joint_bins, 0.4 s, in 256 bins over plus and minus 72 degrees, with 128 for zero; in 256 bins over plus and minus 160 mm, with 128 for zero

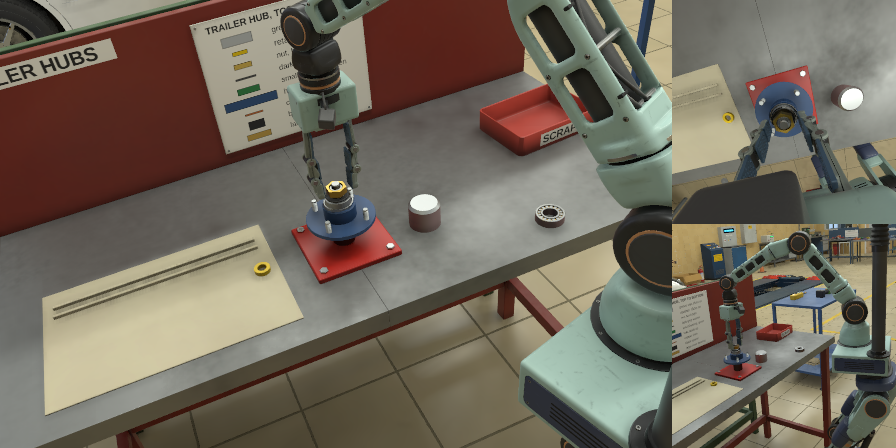R joints -12 31 -1 89 1 59 25, 560 102 996, 1 0 -100, -26 -97 -1, 48. Torso joints 358. Base. Camera -215 567 1619, 68 -39 -62, -59 -80 -13

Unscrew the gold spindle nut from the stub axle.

115 129 110 128 139 128 203 89 128 128 128 128
